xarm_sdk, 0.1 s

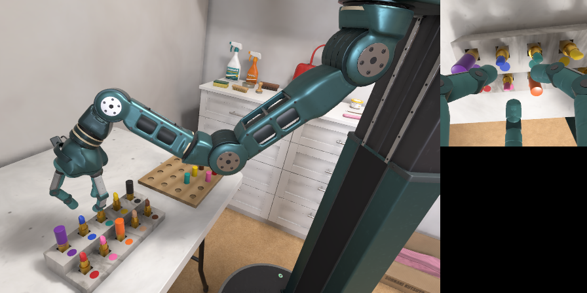R 634 28 148, 1 0 -100, -92 -39 -1, 42, tips 0 -29 152, 26 15 153, -26 15 152. Base. Camera 422 490 551, -15 -88 -46, -99 11 12
arm.set_servo_cartesian([634.5, 28.1, 147.7, -179.4, -0.1, -66.9])
arm.set_gripper_position(241)
arm.move_thumb(0.0, -28.7, 152.3)
arm.move_index(25.6, 14.8, 152.7)
arm.move_middle(-25.6, 14.8, 152.4)
base.move(0.0, 0.0, 0.0)

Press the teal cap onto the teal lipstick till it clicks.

arm.set_servo_cartesian([598.3, -12.1, 143.6, -180.0, 0.0, -66.9])
arm.move_thumb(0.0, -28.3, 151.9)
arm.move_index(25.2, 14.9, 151.9)
arm.move_middle(-25.3, 14.9, 152.4)
base.move(0.1, 0.0, 0.0)
